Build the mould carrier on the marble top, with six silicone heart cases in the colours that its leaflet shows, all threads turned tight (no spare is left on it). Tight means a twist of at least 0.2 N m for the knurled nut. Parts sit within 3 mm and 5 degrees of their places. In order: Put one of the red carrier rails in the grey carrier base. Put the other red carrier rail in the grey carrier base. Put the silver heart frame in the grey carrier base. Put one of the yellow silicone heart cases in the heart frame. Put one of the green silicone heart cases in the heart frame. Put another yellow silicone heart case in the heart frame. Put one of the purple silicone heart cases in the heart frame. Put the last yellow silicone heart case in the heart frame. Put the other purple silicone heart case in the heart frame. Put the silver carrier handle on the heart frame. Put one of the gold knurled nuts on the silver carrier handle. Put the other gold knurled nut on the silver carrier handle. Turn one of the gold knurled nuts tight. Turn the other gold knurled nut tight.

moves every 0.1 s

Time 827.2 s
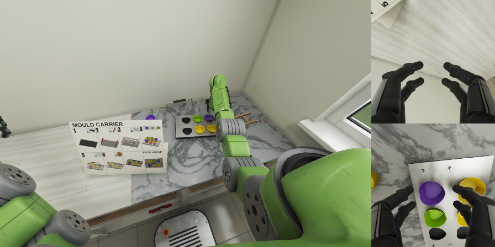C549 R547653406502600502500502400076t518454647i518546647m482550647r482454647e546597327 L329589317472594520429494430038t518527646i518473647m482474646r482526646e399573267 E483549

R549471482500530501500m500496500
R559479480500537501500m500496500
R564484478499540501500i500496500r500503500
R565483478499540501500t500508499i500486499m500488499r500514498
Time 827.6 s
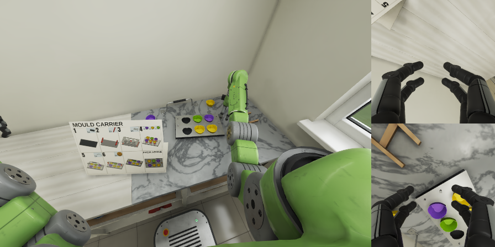C549 R571642398501600502448502414072t518455647i518543647m482546647r482457647e556597323 L329589318472594520429494430038t518527646i518473647m482474646r482526646e398573267 E483549

R563483478500539500500t500502500i500497500m500497500r500502500
R560484479500537500500t500499500i500504500m500501500r500496500
R549487482500530500500
R536490487500522500500
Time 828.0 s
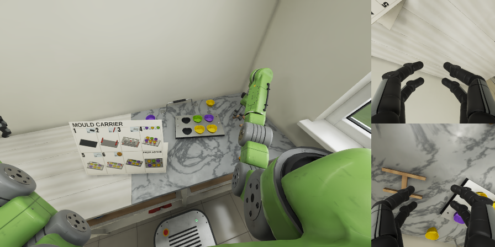C549 R591637391501600502417502444070t518457647i518543646m482544647r482457647e566596319 L329589318472594520429494430038t518527646i518473647m482474646r482526646e398573267 E483549

R519495493499512500500t500499500m500501500
hold
R500499499
Re498490497
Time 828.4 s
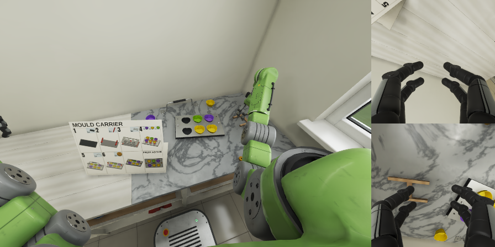C549 R596636389501600501412502453072t518456647i518544646m482544647r482456647e569595319 L329589318472594520429494430038t518527646i518473647m482474646r482526646e398573267 E483549

Re498490497
hold
hold
hold
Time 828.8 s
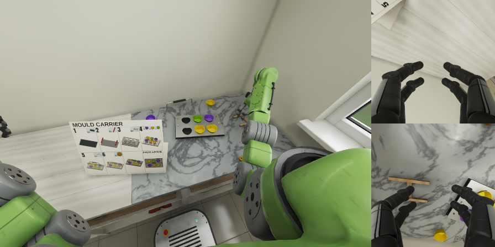C549 R596636389501600501412502453072t518456647i518544646m482544647r482456647e569593319 L329589318472594520429494430038t518527646i518473647m482474646r482526646e398573267 E483549

B499498504
B497496511
B494492520
B491489528
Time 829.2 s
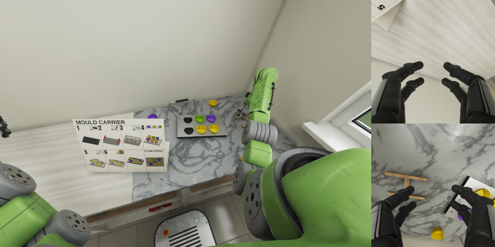C549 R596636389502600501412502453072t518456647i518544646m482544647r482456647e569593318 L329590317472594520429494430038t518527646i518473647m482474646r482526646e399573268 E483549

B489486535
B487483543
B486480550
B484477557
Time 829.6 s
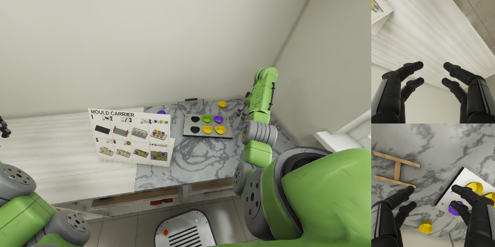C548 R596636389502600501412502453072t518456647i518544646m482544647r482456647e569593318 L329589318472594520429494430038t518527646i518473647m482474646r482526646e398573270 E483549

B482474563
R501500499 B480471569
B479469574
B478468578
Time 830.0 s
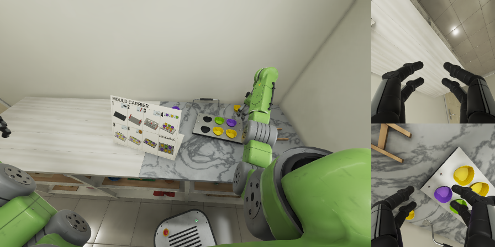C549 R596636389501600501412502453072t518456647i518544646m482544647r482456647e570593318 L329589318472594520429494430038t518527646i518473647m482474646r482526646e398573271 E483549

B477467582
B477465585
B476464586
B476463588
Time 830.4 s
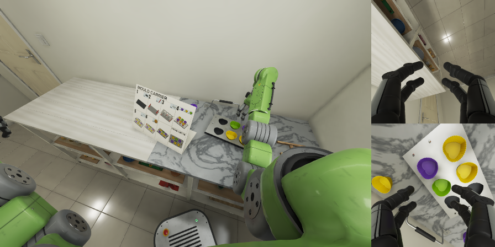C549 R596636389502600501412502453072t518456647i518544646m482544647r482456647e570593318 L329590318472594520429494430038t518527646i518473647m482474646r482526646e398573271 E483549

B475463589
B476463589
B476464588
B476465585
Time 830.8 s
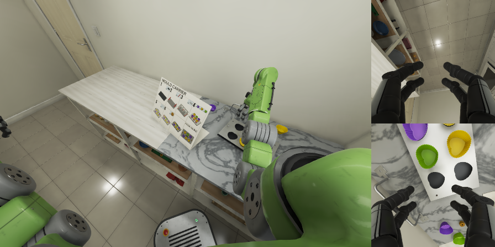C548 R596636390501600501412502453072t518456647i518544646m482544647r482456647e569593319 L329589318472594520429494430038t518527646i518473647m482474646r482526646e398573268 E483549

B476466583
B478467580
B479469576
B480471570
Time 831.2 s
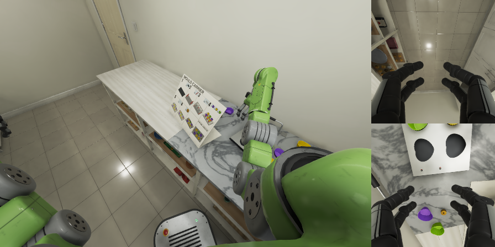C548 R596636390501600501412502453072t518456647i518544646m482544647r482456647e569593318 L328589318472594520429494430038t518527646i518473647m482474646r482526646e397573271 E483549

B481473565
B483476559
B485479553
B487481546
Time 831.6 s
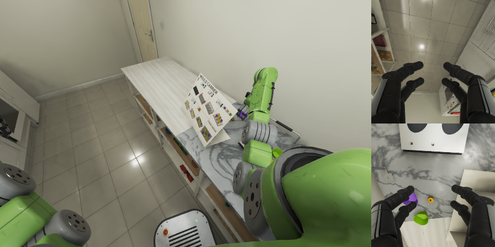C548 R596636390501600501412502453072t518456647i518544646m482544647r482456647e569593319 L328589318472594520429494430038t518527646i518473647m482474646r482526646e397573270 E483549

B489484539
B491488531
B493491522
B496494514
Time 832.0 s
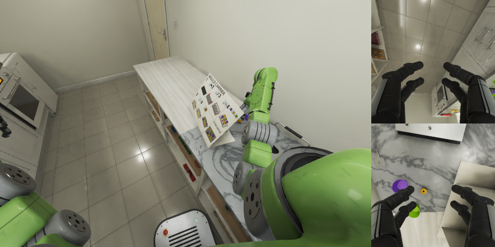C548 R596636390501600501412502453072t518456647i518544646m482544647r482456647e568593319 L328589318472594520429494430038t518527646i518473647m482474646r482526646e398573268 E483549

hold
hold
hold
hold
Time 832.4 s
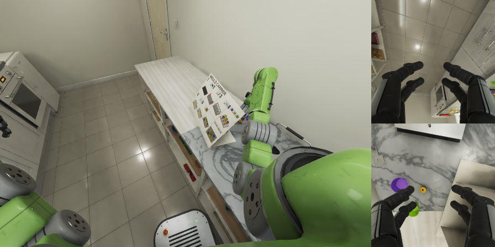C549 R596636389501600501412502453072t518456647i518544646m482544647r482456647e569593319 L329589318472594520429494430038t518527646i518473647m482474646r482526646e398573267 E483549

hold
hold
hold
hold
